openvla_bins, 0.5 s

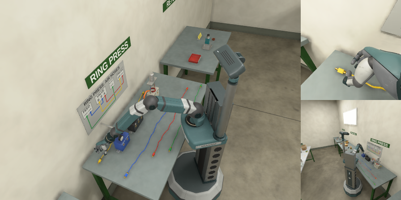R -370 408 1656, -8 96 28, -89 -19 41, 14, tips 17 26 106, 17 68 108, 6 43 75. Base. Camera 1473, -7 -72 -70

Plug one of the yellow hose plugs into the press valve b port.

124 143 132 126 127 127 38 128 128 128 128 128 128 128 128 128 128 128 128
